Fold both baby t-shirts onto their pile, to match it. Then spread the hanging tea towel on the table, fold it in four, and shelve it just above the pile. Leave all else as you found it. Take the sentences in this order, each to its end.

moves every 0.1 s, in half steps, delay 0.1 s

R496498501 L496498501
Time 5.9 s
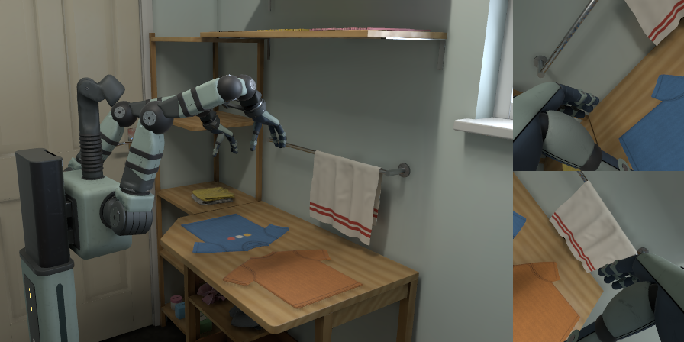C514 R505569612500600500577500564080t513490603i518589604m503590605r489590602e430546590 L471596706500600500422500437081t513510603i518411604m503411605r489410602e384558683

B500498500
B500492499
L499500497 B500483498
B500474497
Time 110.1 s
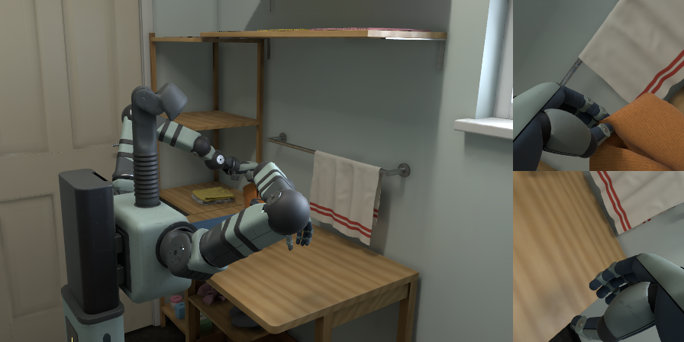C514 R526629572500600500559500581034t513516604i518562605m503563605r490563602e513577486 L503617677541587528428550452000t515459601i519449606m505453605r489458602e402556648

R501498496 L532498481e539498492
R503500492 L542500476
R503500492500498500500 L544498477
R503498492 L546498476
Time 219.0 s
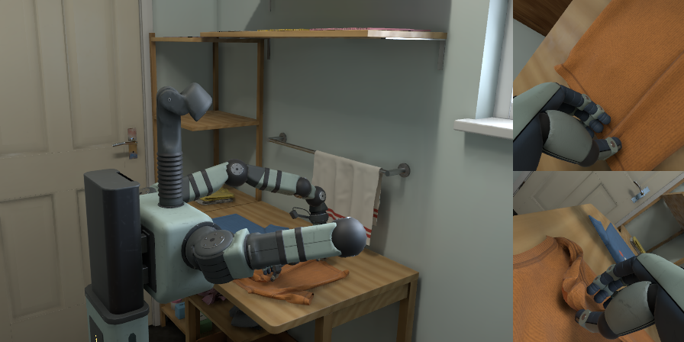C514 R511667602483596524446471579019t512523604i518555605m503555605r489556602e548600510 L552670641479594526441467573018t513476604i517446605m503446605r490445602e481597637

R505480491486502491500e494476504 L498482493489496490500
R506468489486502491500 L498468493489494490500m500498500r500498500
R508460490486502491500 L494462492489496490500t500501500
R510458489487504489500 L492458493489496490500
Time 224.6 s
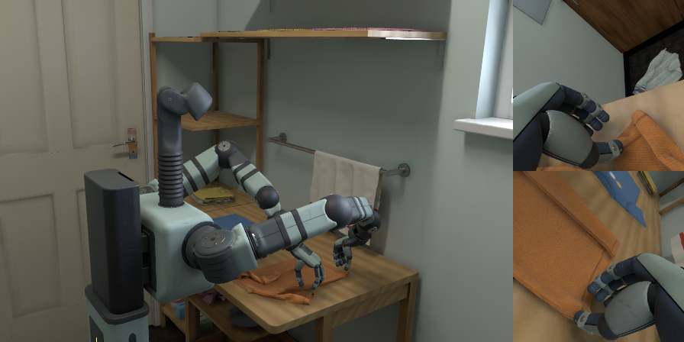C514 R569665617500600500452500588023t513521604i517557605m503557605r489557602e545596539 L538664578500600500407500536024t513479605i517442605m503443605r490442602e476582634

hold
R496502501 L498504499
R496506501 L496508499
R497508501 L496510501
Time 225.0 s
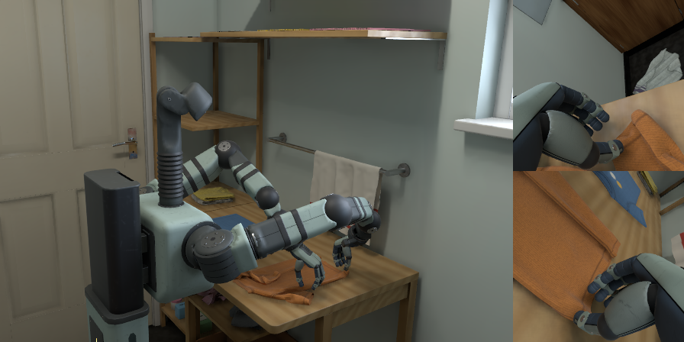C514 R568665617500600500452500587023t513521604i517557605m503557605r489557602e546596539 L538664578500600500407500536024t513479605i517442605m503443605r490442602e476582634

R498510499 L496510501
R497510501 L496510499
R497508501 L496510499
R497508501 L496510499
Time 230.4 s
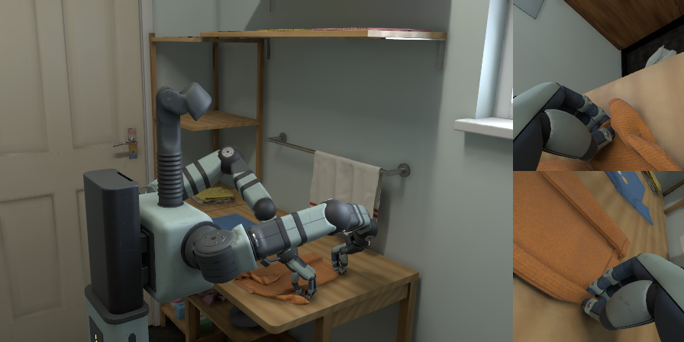C514 R567672619500600500451500587000t514536602i518546605m503545603r489542602e546600542 L534674578501600500406501535000t514463602i517450605m503453604r490455602e478586635

R497500501494500498500m501497499 L495486502499506497500m501504499r500501500
R497496501495500496500i500487495 L497480501499506496500i499513495
R497494501495500496500 L497478503498506495500t501486493m500505498
R498492499495500496500t502516492r500499500 L495476502498508495500t501485493i500514495m500505498
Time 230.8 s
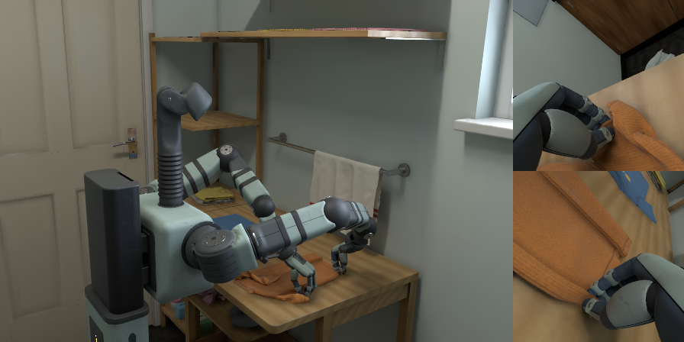C514 R567672619502600497451503587000t513537603i517547605m504545604r489542602e545599543 L534671578503600499408503539000t514463602i517450605m504453604r490456602e476585636

R497490501494500498500t502517492i499486494 L492476504498510495500
R496490501494500498500 L492476506498508495500r500501500
R496490501495500496500 L491476508496510494500t501485493
R497490501493502496500m500496498 L490474509496512494500
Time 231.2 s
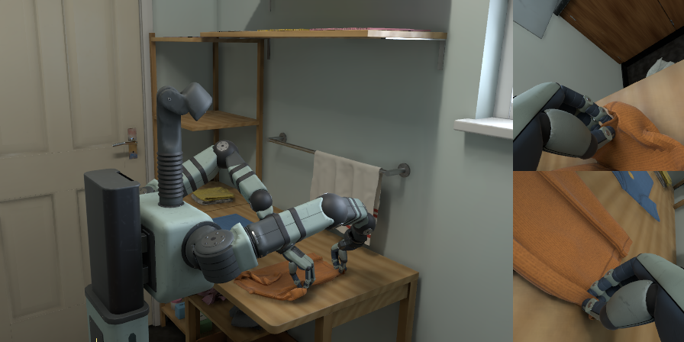C514 R567670619503600494451507587000t513537603i517547605m504545604r489541602e544597545 L533667579506600497410506544000t514463602i519451606m503454604r490456602e473583640

R496490505489500494500 L486474516494516492500m500504498
R494490506488500492500 L479474524493520489500
R490488509488500492500 L471474536491522489500
R490490511488500492500 L467476541491524490500
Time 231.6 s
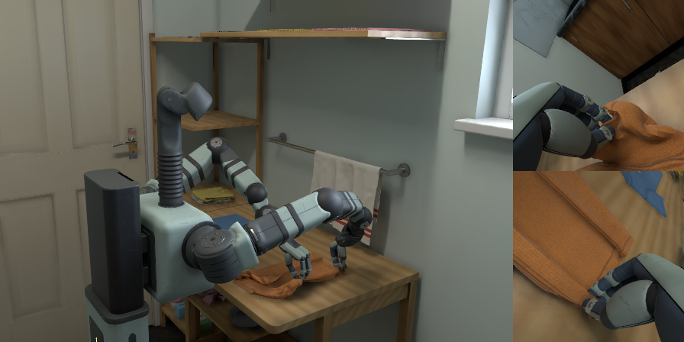C514 R567668620508599486452516586000t513537603i516547605m504545604r489541602e542594549 L530661583512599491418515555000t515463602i519451606m503455604r490457602e467582648

R489492513487500494500 L467480541491524489500
R490494511487500494500 L467486540489524488500
R490498509487500494500 L471494536489522490500e451538557
R490498509488500492500 L474502533489520490500
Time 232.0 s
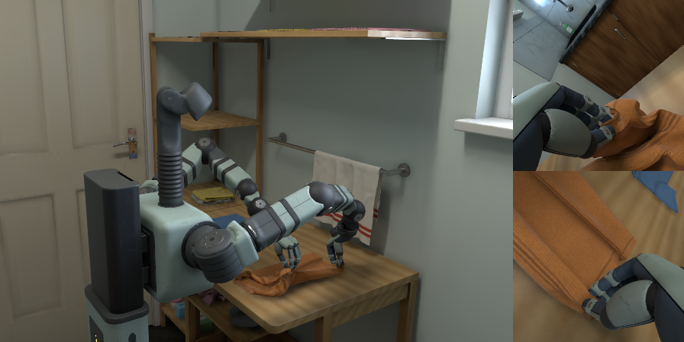C514 R565667622513597477453526584000t513537603i516547605m504545604r489541602e537592556 L524657592518597482430526567000t515462602i519450606m503455604r490457602e455585662

R490500509486500491500 L475506530488520492500
R492500510488500492500 L478508528488520492500
R492502510487500494500 L480510529490520492500
R490502509487500494500 L481512525490520492500
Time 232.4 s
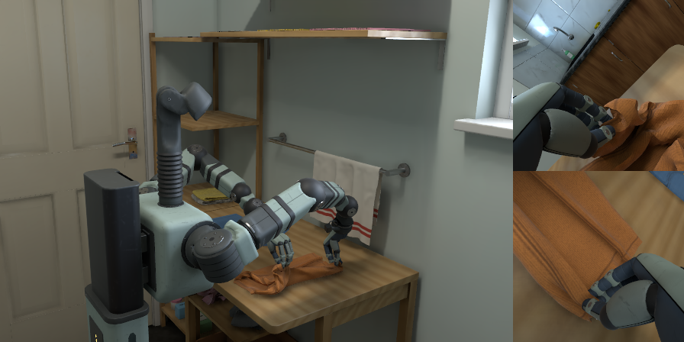C514 R564667625518593468455537581000t513537603i516547605m504545604r489541602e533592563 L519658599521593471443536574000t515462602i519450606m503455604r490457602e447593671

R491502508489500494500 L482512521490518492500
R494502506492500493500 L485512518489516494500
R494502504491500495500 L487512514491514495500t500485493i498515494
R494502504491500495500 L488512515493512496500
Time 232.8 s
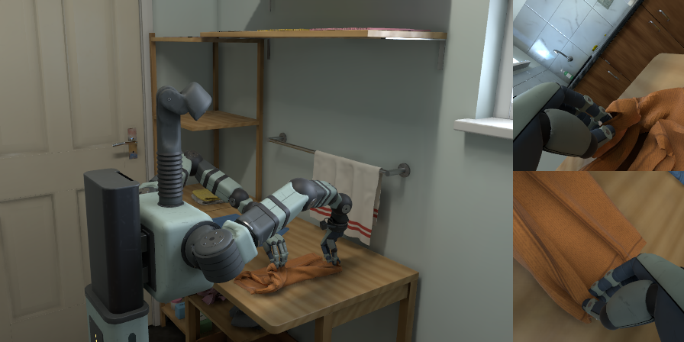C514 R562668626522589461457545578000t513537603i516547605m504545604r489541602e528594570 L516661603521590461455544577000t515462602i519450606m503455604r490457602e442599675

R494502504493500496500 L489512513492510497500
R494502504495500496500 L490512511492510497500
R495504502495500496500 L491514508494510498500m501504499r500501500
R496504501495500496500 L494512506495510496500
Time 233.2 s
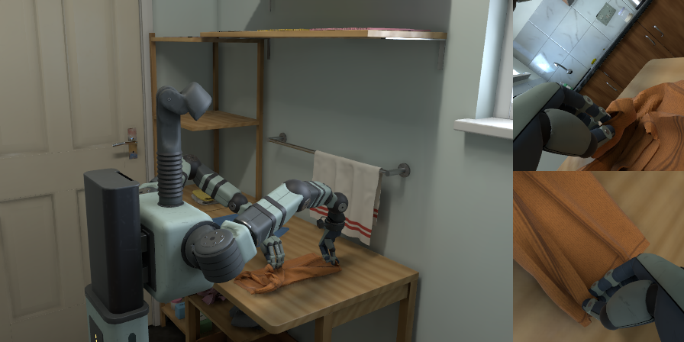C514 R562669628524587456458550576000t513537603i516547605m504545604r489541602e524596574 L514663606520587455462550578000t515462602i518450606m503455604r490457602e440603677

R496502499495500496500 L496510505495508496500
R496500499 L496510505496506499500m500504498
R496500499498500499500 L497506501498504499500
hold
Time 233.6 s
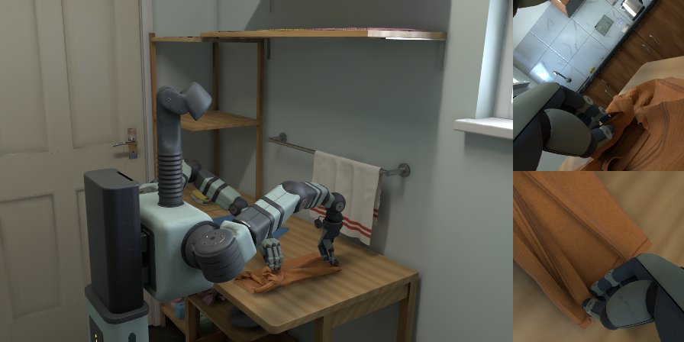C514 R561670628526585454459553574000t513537603i516547605m504545604r489541602e522598576 L513666608519585451467553578000t515462602i518450606m503455604r490458602e440606677

hold
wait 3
R500500494 L501498496
R501500492 L502498494
hold
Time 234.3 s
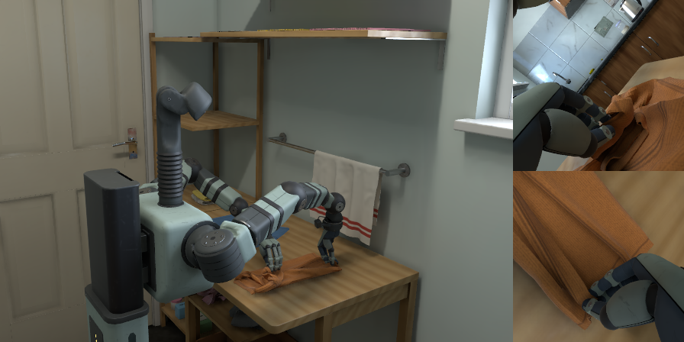C514 R561670628526584453459554574000t513537603i516547605m504545604r489541602e522598577 L513666607519585451468553578000t515462602i518450606m503456604r490458602e440606677

hold
hold
L504496499
R497498497 L509494499
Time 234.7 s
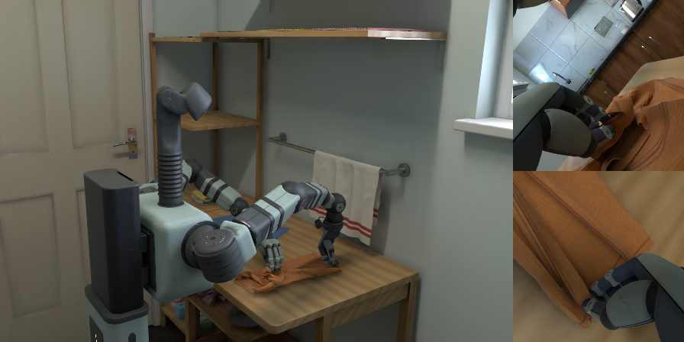C514 R561670628526584453459554574000t513537603i516547605m504545604r489541602e522598576 L513666607519585451468553578000t515462602i518450606m503456604r490458602e441606677

R496498499 L511492498
L513492498
R496498499 L513494500501500498500
R496498501 L512496502
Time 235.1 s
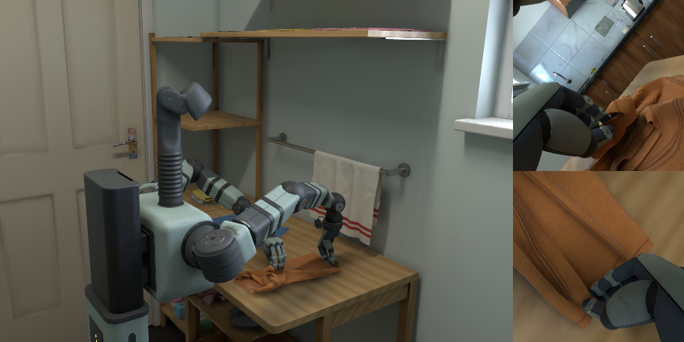C514 R561670628526584453459554574000t513537603i516547605m504545604r489541602e522598577 L516664607520585451468553578000t515462602i518450606m503456604r490458602e442606677

R496498501500498500500 L511500504
L509502505
R498498499 L509504505
L507504504
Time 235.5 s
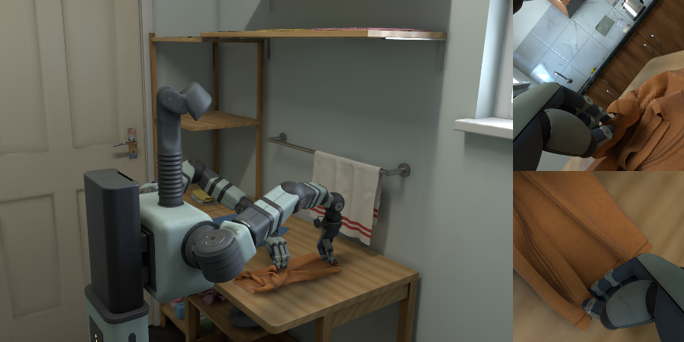C514 R561670629526584453458554573000t513537603i516547605m504545604r489541602e522598577 L518665609520585451468553579000t515462602i518450606m503456604r490458602e444606676

R496498499 L504506506
R496500499502500501500 L502506505
L501502503
hold
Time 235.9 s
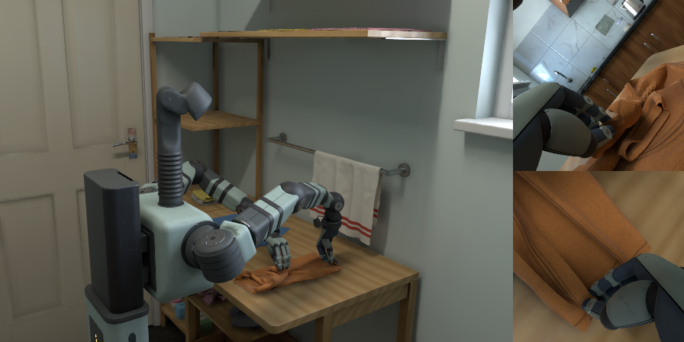C514 R560670629526585454458553574000t513537603i516547605m504545604r489541602e521599577 L519666610520585451468553579000t515462602i518450606m503456604r490458602e445607676

R499498496
hold
R499498497
R495498502504500501500t502511495i501490496m500498499r500502500 L498500499506498502500t500490496i499512496m500502499r500498500
R489498507508500503500t500501500i501497499m500501501r500505500 L497498501509496503500t499501500i499506498m500498500r499495500
R489498509511500506500t500492502i501503500m500505502r500509500 L496496501513498506500t498509502i499500499m500494501r500492500
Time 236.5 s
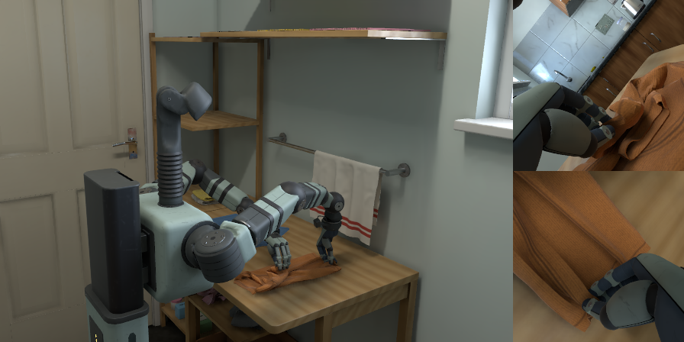C514 R560670630526585455458552574000t513537603i517547605m504545604r489542602e522599577 L519666610520586452467552579000t515462602i518450606m503456604r490458602e444606676

R490498509511500506500t499493502i500502500m500504502r500506500 L495498502513498506500i499501499m500496501r500494500
R490500509509500505500t499489502i500506500m500507501r500507500 L494498504513496505500t498512502i500496500m501493501r500493500
R491498508509502505500t500496501i500502500m500501500r500502500 L494498506513496505500t499505501i500498500m500497500r500497500
R492498506511500506500t500496500i500504500m500503500r500504500 L494496506513496506500t500505500i500495500m500495500r500495500e496488499
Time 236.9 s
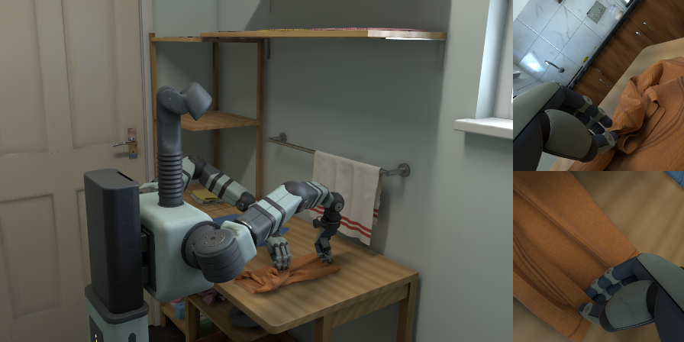C514 R558669633522589461456545578007t512530605i518550605m503550606r489549602e523598576 L519666612517590460464543582008t513471604i517450605m503450605r490450602e444601675

R494496504511500506500t500500499i500500499m500500499r500501500 L492496506513498506500t500501500i500499500m500499500r500498500e497484497
R495498502511500506500t500497500i500503500m500504500r500504500 L491496508513498506500t500504500i500495500m500496500r500495500
R495498502511500506500t500499500i500501500m500501500r500501500 L491496508513496506500t500502500i500498500m500498500r500498500
R496498499509500505500t500496500i500504500m500504500r500504500 L490496509513496505500t500505500i500495500m500495500r500495500
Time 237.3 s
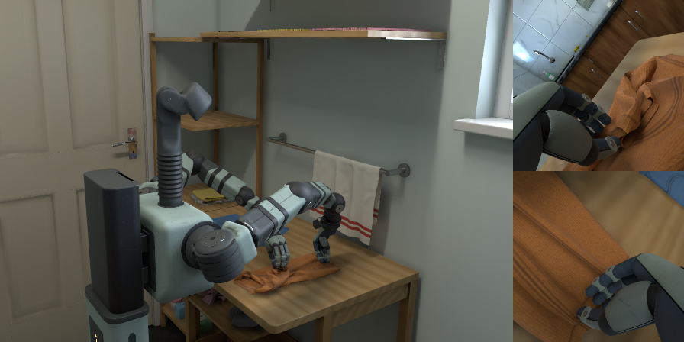C514 R557669635519593467455538581013t512526604i518552605m503552605r489553602e526597573 L517665614514594469460534585016t513475604i518447605m503446605r490446602e443597674

R497496497509500505500t500494500i500506500m500506500r500506500 L490494509513496505500t500506500i500494500m500494500r500495500
R498488495513502506500t500493500i500507500m500507500r500507500 L490486511513492506500r500495500
R496480492514504507500 L487478513512488508500
R495468490514506507500 L485466514514486509500
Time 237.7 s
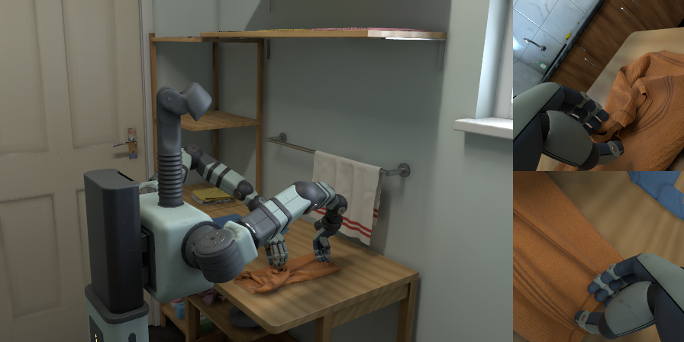C514 R556668635514595474454530584025t512521605i518558605m503558605r489559602e530596568 L515664617511597478455524586028t512481604i518440605m503440605r490440602e442592673

R491460489514506507500 L485458514514484509500
R489456488514504507500 L485458514514484507500
R488458485514504507500e523488457 L485462514513484506500
R490462480511508506500 L485472514509484505500
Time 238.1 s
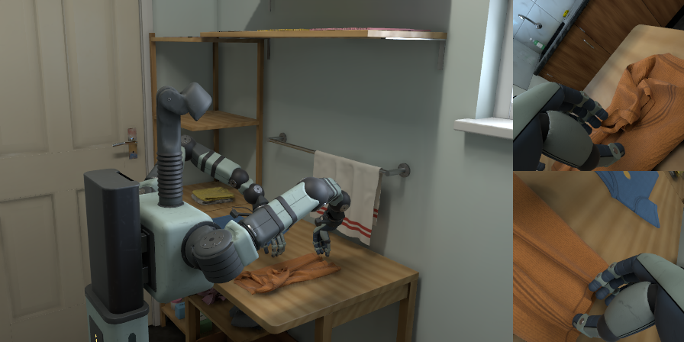C514 R555661634509598484456518588029t512518605i518561605m503561605r489561602e535590559 L512657620507599489445513582030t512482604i518439605m503439605r490439602e436584671

R489466471509510505500 L485478512505486504500
R484466461507512504500 L483482511503486503500
R481466449508512503500 L484484509501486503500
R480466440508510503500 L484484509501486503500
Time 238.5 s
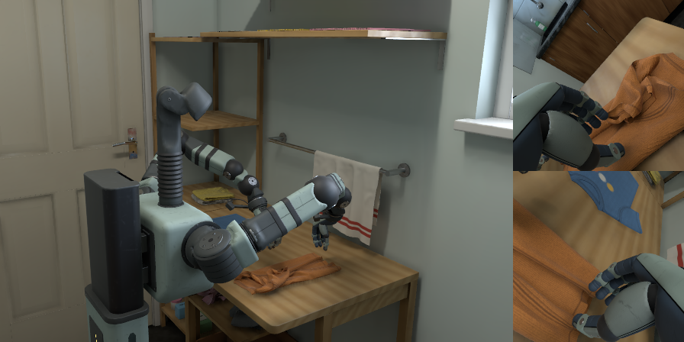C514 R552653629504599491461510592030t512518605i518561605m503561605r489561602e539586547 L509652624505600494435508576030t512482604i518439605m503439605r490439602e430580670

R480468436508510503500 L484484509501486503500
R477472431505512504500 L484484509501486503500
R475476432505512504500 L484486509503486503500
R473482436508510503500 L484486509504484501500
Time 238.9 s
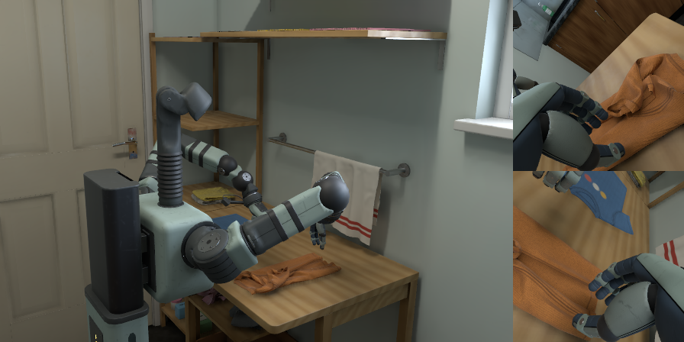C514 R548647616502600496469505595030t512518605i518561605m503561605r489561602e542582528 L505649626504600495428506569030t512482604i518439605m503439605r490439602e425578670

R472488440508510503500e505510424 L483488507502484501500e478500501
R468494445504512501500e501512435 L483490507501486503500e482502504
R466498450502512501500 L484490505501486503500
R464498452500512500500 L484490505501486503500
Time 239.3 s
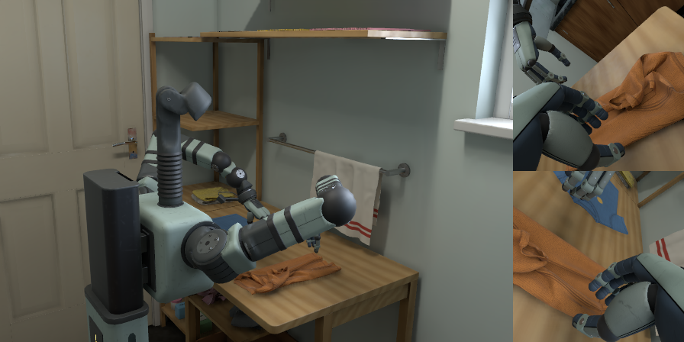C514 R542644603501600500477500597030t512518605i518561605m503561605r489561602e542583512 L502646628503600497420504560030t512482604i518439605m503439605r490439602e420577671

R462498451499512502500 L484490505504486501500
R460498450499510502500 L484492505504486501500
R459498452500510500500 L482496502501486503500
R457498453500512500500 L482496502501484503500
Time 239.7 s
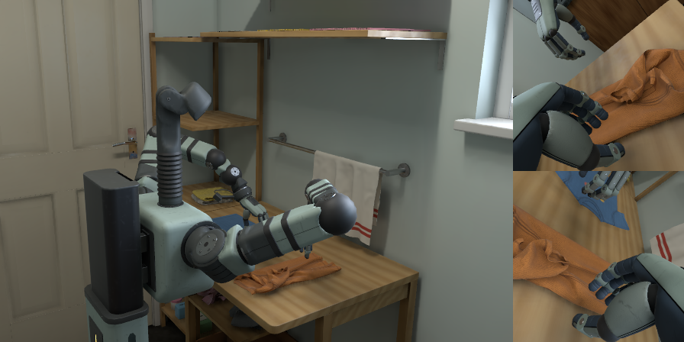C514 R534644593500600500485500599030t512518605i518561605m503561605r489561602e540584500 L499644629502600499414502552030t512482604i518439605m503439605r490439602e416576670

R457498458500512500500 L484498503501486503500
R471498473 L489498501502492501500
R489498490
hold
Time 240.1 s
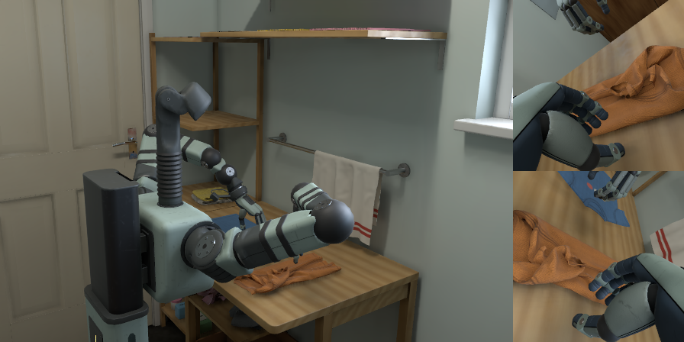C514 R527644584500600501493500600030t512518605i518561605m503561605r489561602e537585492 L496644630500600500410500543030t512482604i518439605m503439605r490439602e413575669

R500500500
hold
hold
R496498501
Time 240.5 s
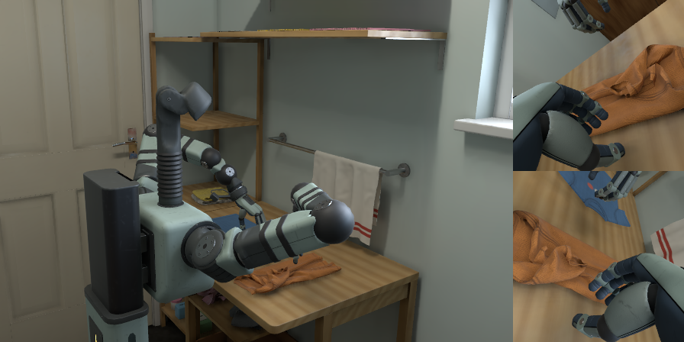C514 R527644584500600500493500600030t512518605i518561605m503561605r489561602e537585492 L496644630500600500410500543030t512482604i518439605m503439605r490439602e413575669

L496498499
hold
hold
hold
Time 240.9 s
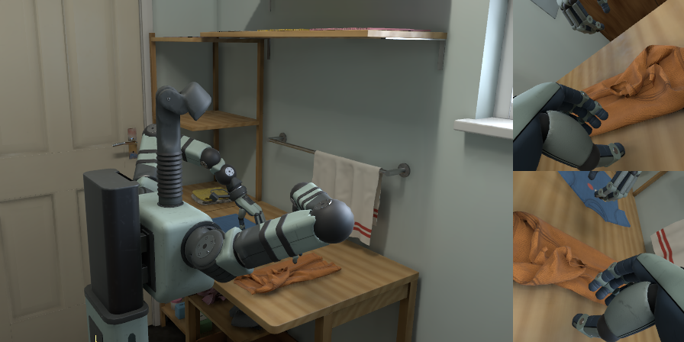C514 R527644584500600500493500600030t512518605i518561605m503561605r489561602e537584493 L496644630500600500410500544030t512482604i518439605m503439605r490439602e413575669

L506504487
L517510476
L523516470
L524518466
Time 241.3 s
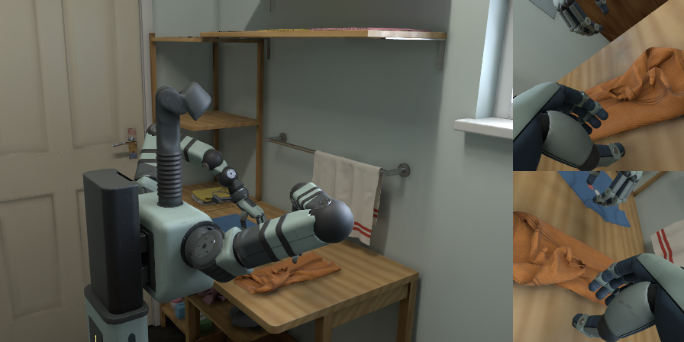C514 R526644584500600500493500600030t512518605i518561605m503561605r489561602e537584493 L498646627500600500410500543030t512482604i518439605m503439605r490439602e416574669

L525520464
L526520462
L526522462
L525524464
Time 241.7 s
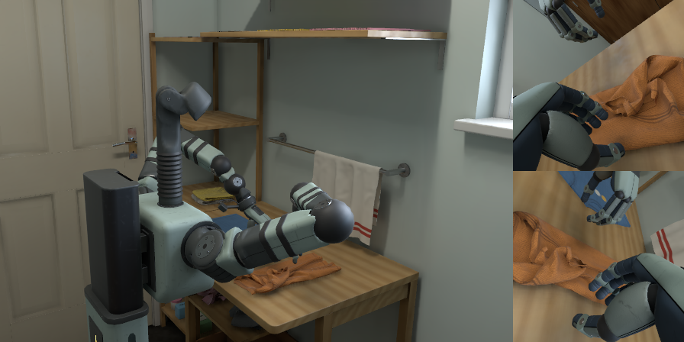C514 R527644584500600500493500600030t512518605i518561605m503561605r489561602e537584493 L504650619500600500410500544030t512482604i518439605m503439605r490439602e427572666

L521526469
L517526474i500501500m500501500
L511526480
L507526486
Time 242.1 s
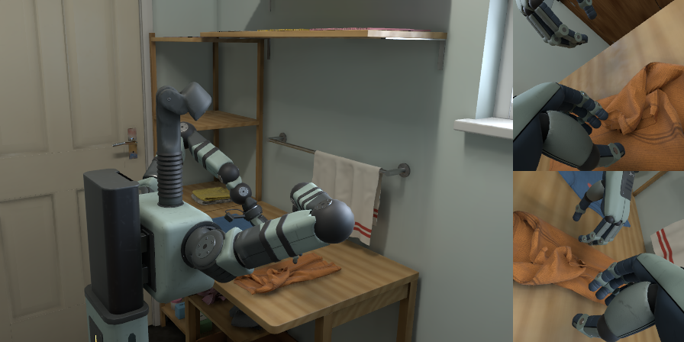C514 R527644584500600500493500600030t512518605i518561605m503561605r489561602e537584493 L509656613500600500410500544030t512482604i518439605m503440605r490439602e438572663

L506526489
L504526493t500499500
L502524494
L500522494e518520504
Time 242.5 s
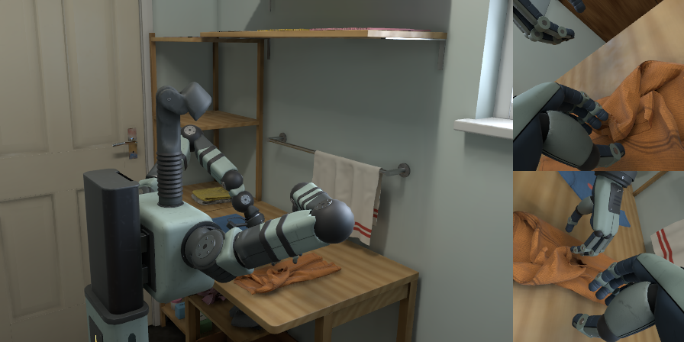C514 R527644584500600500493500600030t512518605i518561605m503561605r489561602e537584493 L510662611500600500410500543029t512482604i518440605m503440605r490439602e444574662

L499522496
L499520497
L500516500
L498514499
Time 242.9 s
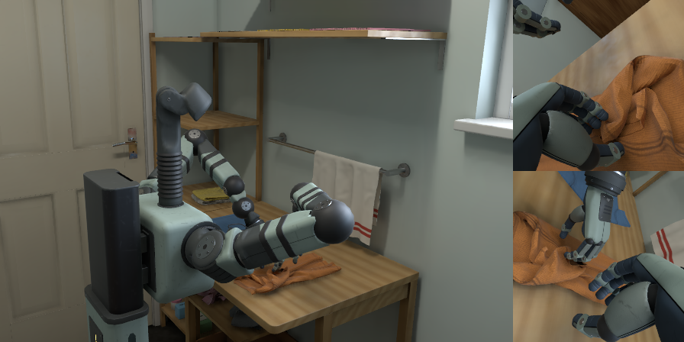C514 R527644584500600500493500600030t512518605i518561605m503561605r489561602e537585492 L510666610500600500410500543029t512481604i518440605m503440605r490439602e447578663

hold
hold
L498498499
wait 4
L499500502
hold
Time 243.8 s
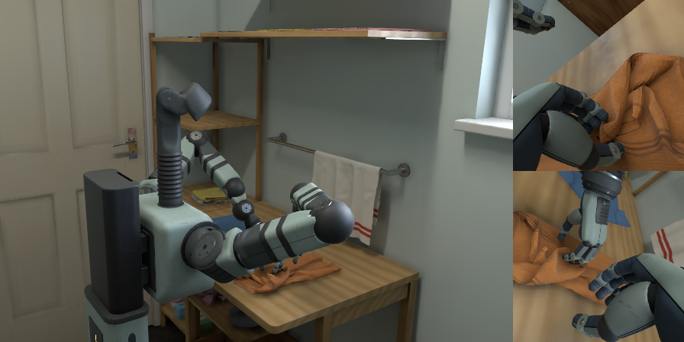C514 R527644584500600500493500600030t512518605i518561605m503561605r489561602e537585492 L511668610500600500410500543029t512481604i518440605m503440605r490439602e448579663

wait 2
Lr500503500
Lt501495499i500502500m500501500r500506500
Lt500499500i500501500r500501500
Lt500497500r500502500
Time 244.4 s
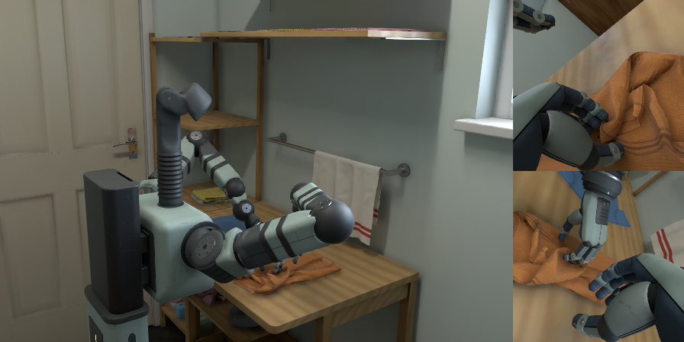C514 R527644584500600500493500600030t512518605i518561605m503561605r489561602e537585492 L511668610500600500410500543028t513481604i518440605m503440605r490441602e448579663

Lt501491498i500505499m500503499r500503500
Lt500499500i500501500m500500501r500501500
Lt500495499i500503500m500502500r500503500
Lt499503501i500499501m500500501r500499500
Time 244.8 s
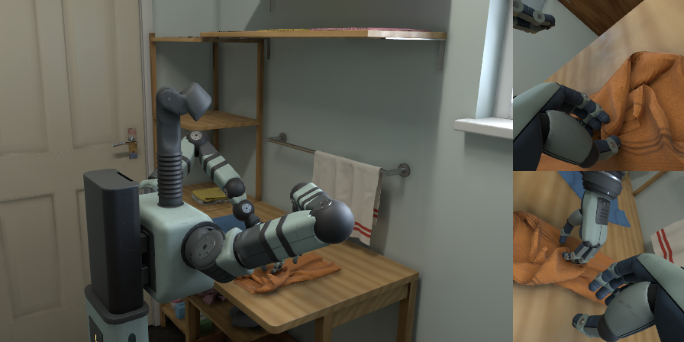C514 R527644584500600500493500600030t512518605i518561605m503561605r489561602e537585492 L511668610500600500410500543020t513475604i518443605m503442605r490444602e448579663

Lt500501500r500501500
Lt500494499i500504499m500503499r500503500
L496498499t500500501i500503500m500503500r500501500
Lt500499500m500501500r500503500
Lt501494498i500505499m500503499r500504500
Lt500501500i500501500m500501500r500501500
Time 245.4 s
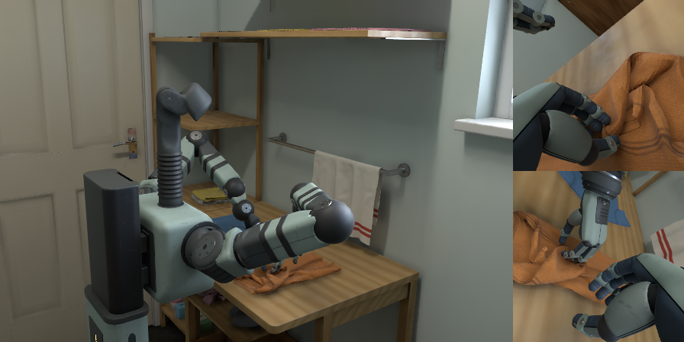C514 R527644584500600500493500600030t512518605i518561605m503561605r489561602e537585492 L510668610500600500410500543016t513474604i518446605m503445605r490446602e448579663

Lt500496499i500502499m500502499r500502500
Lt499504502i500499501m500500501r500499500
Lt500502501r500501500
Lt500495499i500504500m500502500r500503500
Lt500500501i500501500m500501500r500499500
Lt500501500m500502500
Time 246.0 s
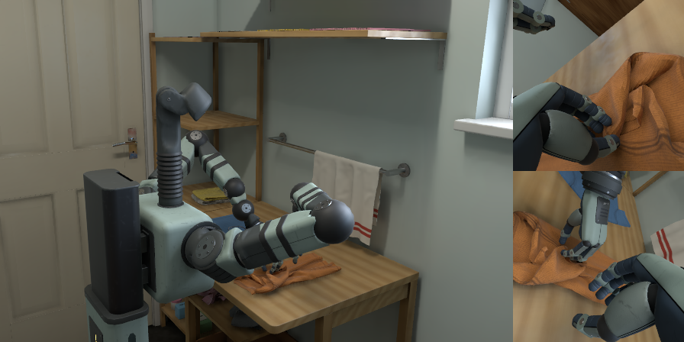C514 R527644584500600500493500600030t512518605i518561605m503561605r489561602e537585492 L510668610500600500410500543010t513471604i518450605m503447605r490450602e448579663

Lt500501501i500500501m500503500r500499500
Lt500494498i500504499m500502499r500504500
Lt501488497i500507498m500503499r500506500
Lt500499500i500502499m500502500r500502500
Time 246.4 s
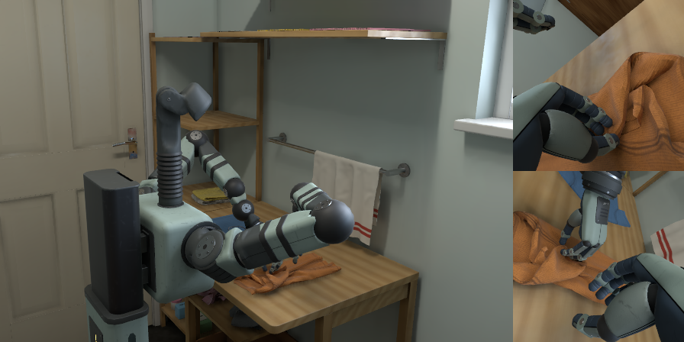C514 R527644584500600500493500600030t512518605i518561605m503561605r489561602e537585492 L510668610500600500410500543006t513469604i518451605m503449605r489450602e448579663

Lt501500500i500501500m500501500r500503500
Lt501495498i500504499m500502499r500503500
Lt502485494i499509497m500504498
Li499509497
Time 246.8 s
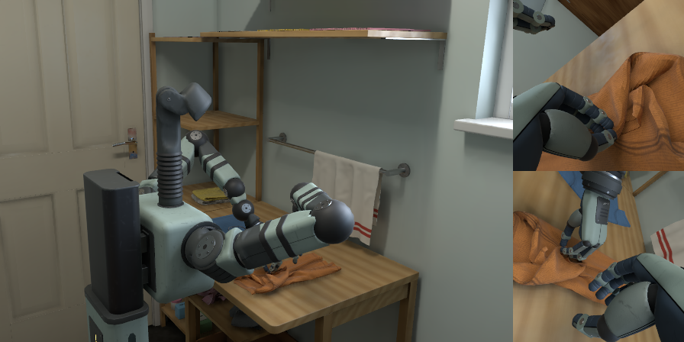C514 R527644584500600500493500600030t512518605i518561605m503561605r489561602e537585492 L510668610500600500410500543000t514465602i518455604m503452604r489454602e448579663

Lt501489495m500503499r500501500
Lt502490496m500502500r500502500
Li500510496
Lm500502500
Lt502490495m500502499r500501500
Li499510496r500501500
Lm500502499
hold
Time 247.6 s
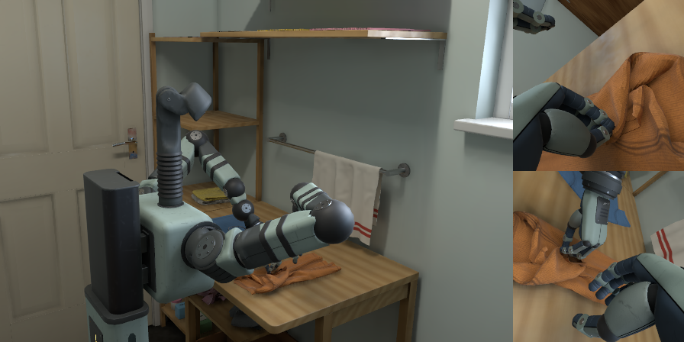C514 R527644584500600500493500600030t512518605i518561605m503561605r489561602e537585492 L510668610500600500410500543000t512460601i517455605m503455603r489458602e448579663

hold
L494496500499502497500
L491492501498502495500
L490490505496504492500
L489490507494504492500
L487492506494506492500
